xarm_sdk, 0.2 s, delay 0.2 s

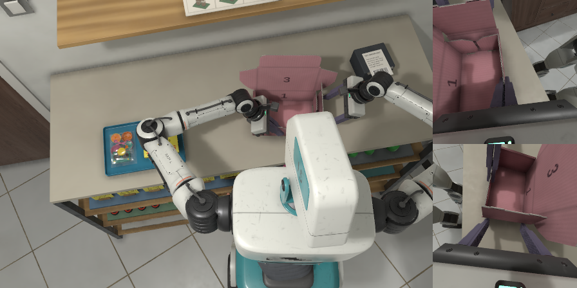R 476 -158 925, 13 42 -90, 99 -3 13, 88. L 417 10 879, -3 -52 -86, -100 3 2, 3. Base. Camera -185 132 2240, 38 7 -92, 2 -100 -7
right.set_servo_cartesian([476.3, -158.2, 925.4, 172.0, -24.6, 91.7])
right.set_gripper_position(586)
left.set_servo_cartesian([416.8, 9.9, 878.6, 178.6, -31.2, -91.0])
left.set_gripper_position(18)
base.move(0.0, 0.0, 0.0)

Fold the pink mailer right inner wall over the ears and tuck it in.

right.set_servo_cartesian([477.0, -130.3, 954.1, 171.7, -19.6, 91.1])
left.set_servo_cartesian([416.2, 9.3, 877.5, 178.3, -30.3, -91.3])
left.set_gripper_position(0)
